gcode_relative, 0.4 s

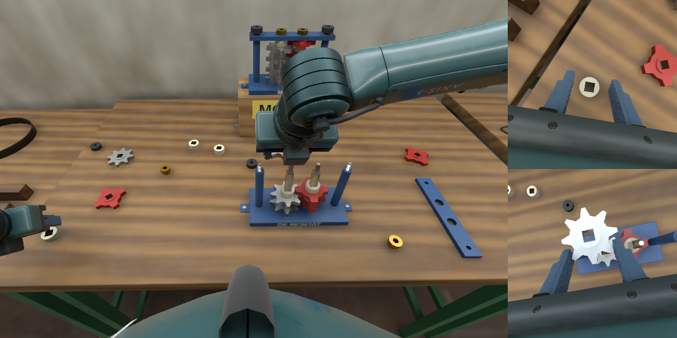R 441 -65 182, 51 1 -86, 1 -100 0, 53. L 380 430 46, 55 19 -82, 33 -94 0, 47. Base. Camera 110 -2 481, 70 -1 -72, -2 -100 0

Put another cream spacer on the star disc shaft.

T1 G91 G1 X-17.4 Y-12.9 Z-7.1 A-0.2 B0.2 C-0.3 S43.4
